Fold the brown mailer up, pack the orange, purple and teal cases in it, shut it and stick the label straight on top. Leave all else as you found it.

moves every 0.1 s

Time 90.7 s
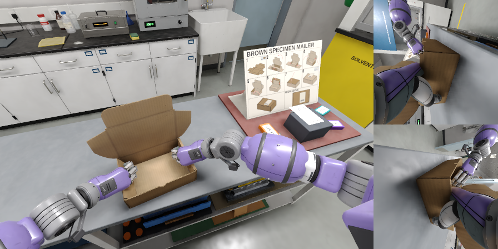C545 R498631340475568569411512456005t512542623i520563623m504561624r488561621e591577282 L446629317481566573406509467019t514465624i521429625m504433624r488436620e394576216 E483546

L500507501501503502500t505466483i500515496m500507498
Rr500499500 L500510501501503503500
L500513501501503504500t505468484i500514496m500506498r500499500
L500515501500504504500t505469485i499514496
Rr500501500 L500516501500504504500
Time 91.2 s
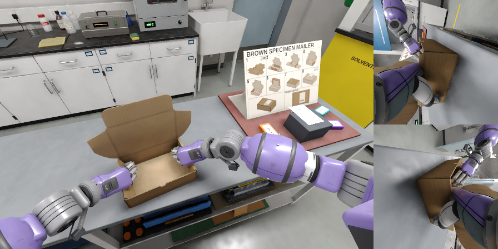C545 R498631340475568569411512456005t512542623i520563623m504561624r488561621e591577282 L446630317478568570405503468016t513465624i521432624m504436624r488434621e394576218 E483546

L500516501501503505500r500501500
L500516501501503505500t506470486i500511497
Rr500499500 L501516501501503505500t506470486
L501516501501503505500r500499500
L501516502502503506500
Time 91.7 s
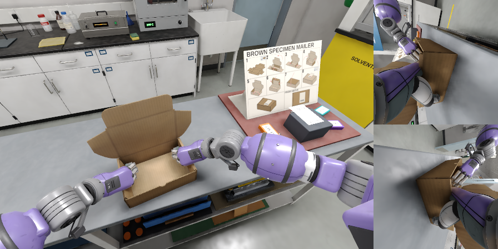C545 R498631340476568569411512456005t512542623i520563623m504561624r488561621e591577282 L446631317473569567406494468011t512463623i520436624m504438623r488435621e394576220 E483546

Rr500501500 L501516502502503506500t507471487
L501516502502503505500t507472487r500501500
hold
Rr500499500 L502516502
Lr500499500
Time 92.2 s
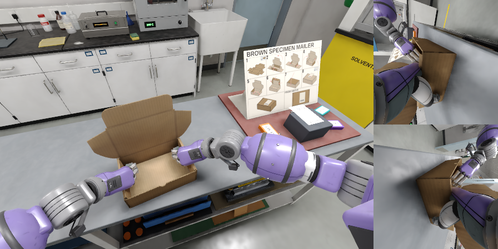C545 R498631340476568569411512456005t512542623i520563623m504561624r488562621e591577282 L446631317470569566406490468008t511463623i520440622m504440622r488435621e395576222 E483546

Li500503499
Rr500501500
Lr500501500
L501515502t508469485i500504499
Rr500499500 L500511501506501497500t508467483i500506498m500501499r500502500
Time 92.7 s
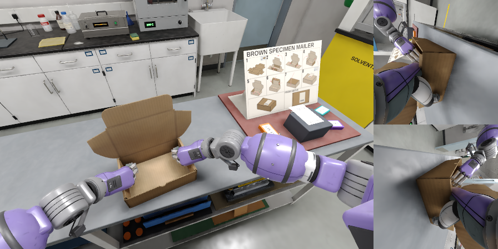C545 R498631340475568569411512456005t512542623i520563623m504561624r488562621e591577282 L445631317470569566406491468008t511462623i520440622m504440622r488435621e395576222 E483546

L500508501508499493500m500502499r500499500
L500506501509499492500r500498500
Rr500501500 L500504501509500492500
L500503501507503494500r500501500
L501503501506506496500r500504499
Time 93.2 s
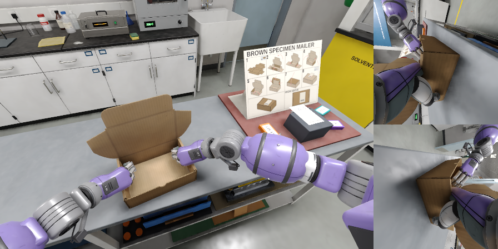C545 R498631340475568569411512456005t512542623i520563623m504561624r488562621e591577282 L445630316475568569407505462005t513460622i521440622m504440622r488435621e396578215 E483546

Rr500499500 L502503501505507497500
L502504501505507497500r500499500
L503504501505508497500t505469483r500496501
Rr500501500 L503505501505507497500
L502505500504506497500t504468483r500501500
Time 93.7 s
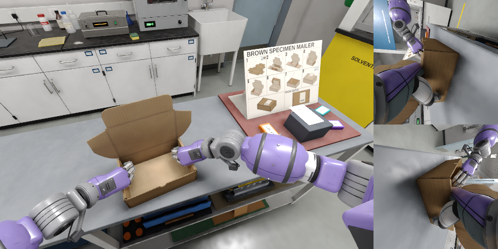C545 R498631340475568569411512456005t512542623i520563623m504561624r488561621e591577282 L445629317481567572406509467007t515462623i521441622m504440622r488434621e394575216 E483546

L502505500r500504499
Rr500499500 Lr500503499
Lt503468482r500499500
L503506501t502470485i500504499m500501500r500496501
Rr500501500 L503508501503505501500t501473486i500502499m501500500r500498501
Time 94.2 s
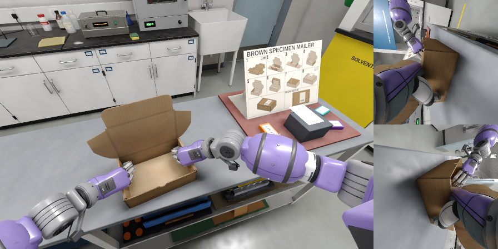C545 R498631340475568569411512456005t512542623i520563623m504561624r488561621e591577282 L445630317481567572406509467007t514462623i521441622m504440622r488434621e393575216 E483546

L503511501502505503500t501475488i500500499m500499500r500501500
L503514501501505504500t501477489i500499500
Rr500499500 L503515501501505505500t504477490m500498501r500500499
L502516501501505506500t504478491r500498500
L502516501502504506500t505479491r500499500
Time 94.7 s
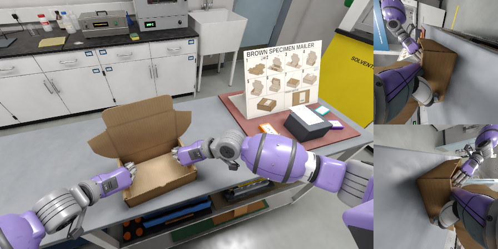C545 R498631340476568569411512456005t512542623i520563623m504561624r488561621e591577282 L445630317478569569405501468009t513462623i521439623m504438623r488434621e393574220 E483546

Rr500501500 L502516501502504506500i500499500m500499500r500501500
L502516501501503506500t505480492
L502517501501503507500
Rr500499500 L503517501502503507500
L502517501502502507500r500499500
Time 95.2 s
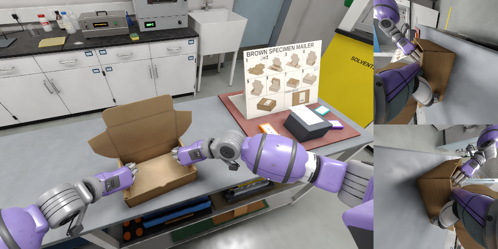C545 R498631340476568569411512457005t512542623i520563623m504561624r488562621e591577282 L445631317473570567405492470010t512462623i521437623m504437623r488436621e393573223 E483546

L502517501502502507500
Rr500501500
L502516501504502504500r500501500
hold
Rr500499500
L501516501r500499500
hold
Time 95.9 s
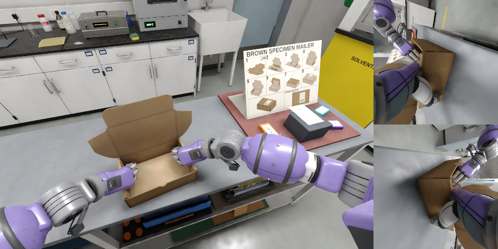C545 R498631340476568569411512457005t512542623i520563623m504561624r488561621e591577282 L446631317471569566405488471010t511462623i521437623m504437623r488436621e393574224 E483546

Rr500501500 L501515501504501501500t507475489i500504499m500501499
L500512500506499497500t508469485i500508498m500503499r500502500
L499508500509497493500t508468484m500504499r500503500
Rr500499500 L499506500510497492500t508466483i499510497m500505499
L499505500509499492500i499510497m500505499r500503499
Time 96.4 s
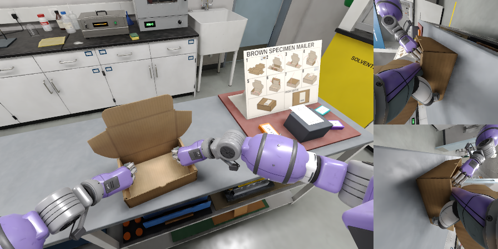C545 R498631340476568569411512457005t512542623i520563623m504561624r487562622e591577282 L445630316473568568407499464005t512459622i521440623m504440622r488437621e395576218 E483546

L500504500507502494500i499510497m500505499r500503499
Rr500501500 L500503500506505496500t507467482
L500503500506507497500m500505498
L501504501506507497500
Rr500499500 L501504501505507497500i500508497r500501500
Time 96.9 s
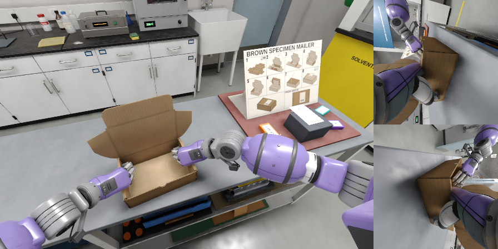C545 R498631340476568569411512457005t512542623i520563623m504561624r487562622e591577282 L445630317478567571407507465004t513460623i520442623m504441623r488439620e394576216 E483546

L500504500505508497500i500507497
hold
Rr500501500 L501505500504506498500t505465480
hold
hold
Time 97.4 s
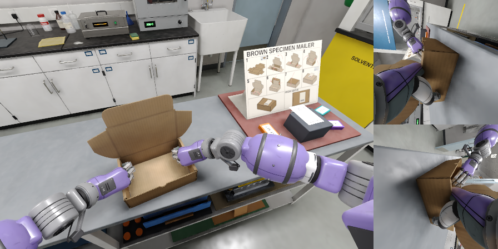C545 R498631340476568569411512457005t512542623i520562623m504561624r487562622e591577282 L445630317481567572406509467004t514460623i521441623m504441623r488439620e393575217 E483546

Rr500499500 L501506500
L501508500503505501500
L501511501502505503500t504465480
Rr500501500 L501514501502505504500t504465481
L501516500501505505500t506466481i500508496
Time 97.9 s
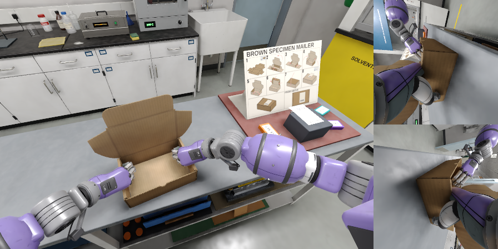C545 R498631340476568569411512457005t512542623i520562623m504561624r487561622e591577282 L445630317479568570406504467004t513460623i520441623m504441623r488440620e393574219 E483546

L501516500501505505500
Rr500499500 L501517501501505505500
L501517501501504506500i500508497
L502517501501504506500
Rr500501500 L502517501501503506500
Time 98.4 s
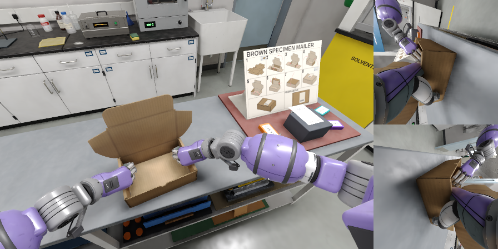C545 R498631340476568569411512457005t512542623i520562623m504561624r488561621e591577282 L445631317475569568405496469004t513460623i521440622m504441622r488440620e393573222 E483546

L502518501501503507500
L502517501501503507500
Rr500499500 L502517501500503507500
Rr500499499 L502518501501502505500
Lt507467482
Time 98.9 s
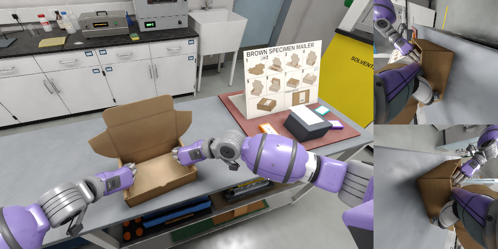C545 R498631340476568569411512457005t512542623i520562623m504561624r488561621e591577282 L445631317471569567405489471004t513459623i521439623m504441622r488440620e393573224 E483546

hold
Rr500499500
hold
hold
R499511499501499504500 L501515501504499499500t507469484i500509497m500503499r500500501
R499510499500500508500t505519492r500501500 L500512500506496496500t506473487i500506498m500502500r500499501
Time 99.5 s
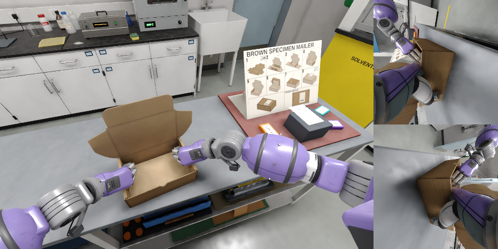C545 R499631340474568568410509457005t512542623i520562623m504561624r488560621e592577282 L445630317472568567405493468004t513459623i521439623m504440623r488440620e393573222 E483546

R499508500500500510500t505518492 L499510501507495494500t506475489i500505499m500501500r500498501
R498506501500500510500i500497499 L498508504506495494500t505478490i500504499r500497501
R496506504501502507500r500499500 L494507511505500497500t505480491i500503499m500501499
R493506507502504505500t505518493m500498499 L490507521504505499500t505481492r500500499
R489506509502504503500 L485507528503508500500t505482493i500503499r500501499
